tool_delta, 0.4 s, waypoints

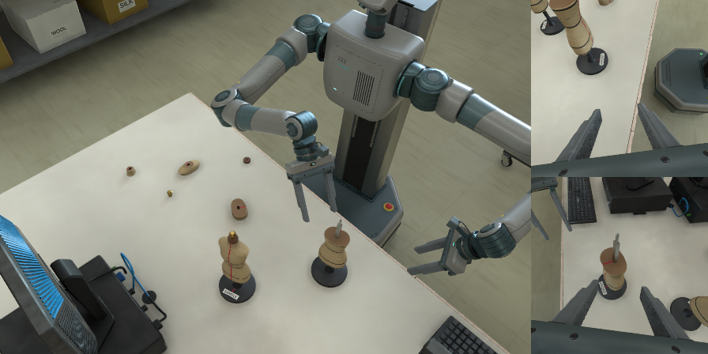R 160 1086 765, 23 81 -55, -92 -1 -40, 78. L 448 1196 671, -50 83 25, 44 0 90, 67. Base. Camera 2048, 0 77 64, 100 0 0

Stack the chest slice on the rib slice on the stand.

R354566465494501508500 L500500500500500500500 B500500500
